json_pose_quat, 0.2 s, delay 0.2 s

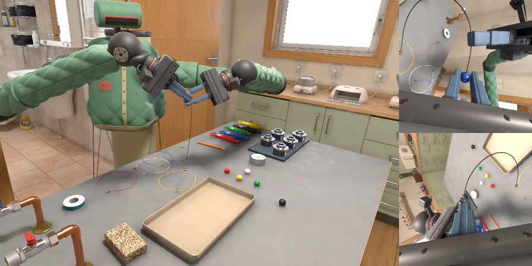R 677 405 285, -15 78 -60, 19 -57 -80, 0. L 614 401 263, 37 -85 -37, -23 -47 86, 19. Camera 1426 464 459, -94 -3 -35, -4 100 4
{"right": {"position": [0.677, 0.405, 0.285], "rotation": [0.445, -0.887, -0.120, 0.022], "gripper": 0.000}, "left": {"position": [0.614, 0.401, 0.263], "rotation": [0.517, 0.827, 0.001, 0.222], "gripper": 0.019}}

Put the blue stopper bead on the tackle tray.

{"right": {"position": [0.660, 0.400, 0.279]}, "left": {"gripper": 0.000}}
